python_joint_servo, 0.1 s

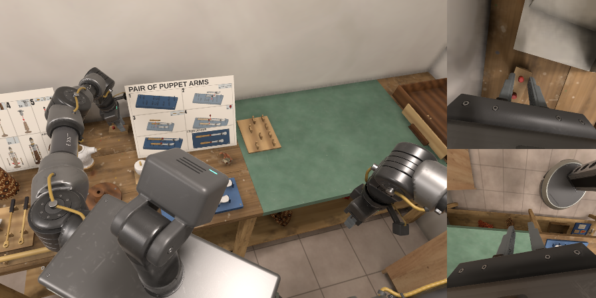R joints 137 47 -124 127 -74 26 107, 421 -330 312, 0 0 -100, -84 54 0, 28. L joints 84 46 -125 37 -51 37 44, 591 595 38, 13 -16 -98, -78 -63 0, 28. Torso joints 739. Base. Camera -42 -122 1047, 56 22 -80, 41 -91 5
right.servo_j([2.393, 0.821, -2.169, 2.210, -1.286, 0.449, 1.859])
right.gripper.move(0.028)
left.servo_j([1.466, 0.796, -2.182, 0.642, -0.893, 0.638, 0.765])
left.gripper.move(0.028)
torso.move(0.739)
base.move(0.000, 0.000, 0.000)

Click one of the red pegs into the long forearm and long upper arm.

left.servo_j([1.464, 0.793, -2.184, 0.637, -0.892, 0.642, 0.764])
left.gripper.move(0.000)
